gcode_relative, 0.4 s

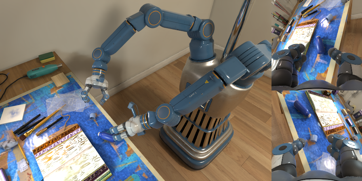R 720 -223 85, 61 54 -58, 79 -43 43, 51, tips 0 -38 116, 15 34 117, -15 37 117. L 717 -9 85, 59 -60 -54, -80 -35 -48, 52, tips 0 38 116, 15 -36 117, -15 -37 117. Camera 900 357 718, -42 -56 -71, -78 62 -3

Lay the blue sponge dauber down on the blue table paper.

T1 G91 G1 X-24.8 Y-22.6 Z24.6 A0.0 B0.0 C0.0 S54.0
T1 M100 (middle) 0.0 -1.0 0.6
T2 G91 G1 X-23.4 Y23.7 Z25.6 A0.0 B0.0 C0.0 S53.7
